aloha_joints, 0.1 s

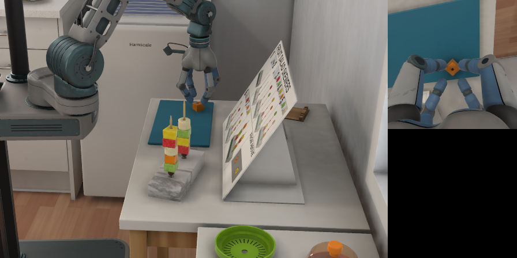R joints 60 -95 29 99 1 52 7, 477 92 56, 1 0 -100, 88 48 0, 39, tips 0 -29 157, 29 0 157, 0 29 158, -29 0 158. Torso joints 541. Base. Camera 337 -1705 810, 6 90 -43, 100 -6 2
[1.045, -1.666, 0.508, 1.721, 0.010, 0.910, 0.117, 0.24, 0.000, -0.029, 0.157, 0.029, 0.000, 0.157, 0.000, 0.029, 0.158, -0.029, 0.000, 0.158, 0.541, 0.000, 0.000, 0.000]

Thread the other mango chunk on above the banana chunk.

[1.045, -1.660, 0.522, 1.723, 0.000, 0.895, 0.120, 0.24, 0.000, -0.029, 0.157, 0.029, 0.000, 0.157, 0.000, 0.029, 0.158, -0.029, 0.000, 0.158, 0.541, 0.000, 0.000, 0.000]
